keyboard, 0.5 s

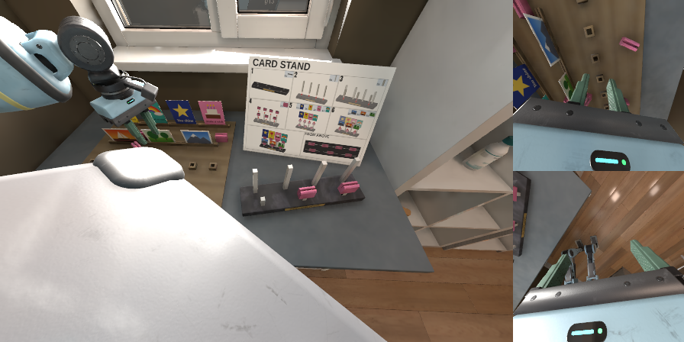R 362 193 -49, 0 100 1, 78 1 -62, 110. L -299 322 358, 1 100 -1, -46 -1 -89, 33. Base. Head 38 54. Camera 480, 0 81 59, 100 0 0

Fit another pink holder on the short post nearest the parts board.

L> a93 f52 w51 i1 e9
